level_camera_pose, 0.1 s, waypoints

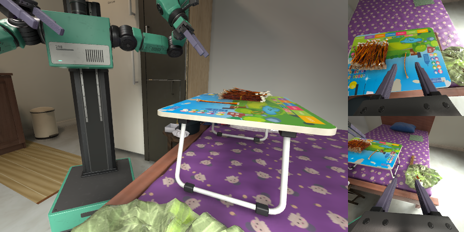R -303 -115 425, 78 57 -25, -31 0 -95, 50. L 104 -85 626, 58 77 -28, -44 0 -90, 50. Camera 835, 0 23 97, 100 0 0
R424471356578557475469500405050 L526479406558577472456500410050

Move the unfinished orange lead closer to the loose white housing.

R424475356578557475470500405050 L526482406558577472456500410050
